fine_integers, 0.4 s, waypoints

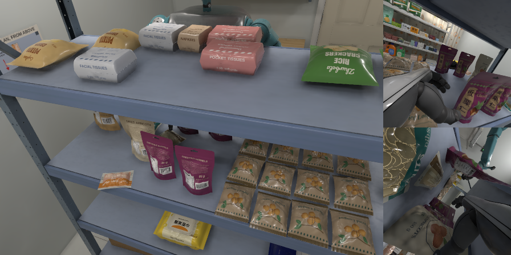R 568 -55 1227, 97 14 -18, -15 99 0, 96, tips 15 -32 110, 21 126 110, 4 128 111. L 438 264 1212, -1 -88 -47, -100 1 0, 56, tips 15 -11 124, 22 -82 125, 4 -82 125. Base. Camera 1222 414 1814, -72 -33 -61, -36 93 -8
56793,-5506,122743,-1293,17442,1079,9600,1515,-3243,10954,2082,12576,10990,397,12751,11056,43779,26430,121207,15543,-15669,9311,5577,1491,-1117,12442,2154,-8151,12523,397,-8239,12541,0,0,0

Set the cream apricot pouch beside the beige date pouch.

57490,-5584,122707,-1100,17380,1003,9600,1515,-3227,11074,2082,12609,11002,397,12740,11079,43790,26447,121166,15490,-15555,9320,5613,1497,-1097,12441,2150,-8171,12524,402,-8223,12530,-29,56,5
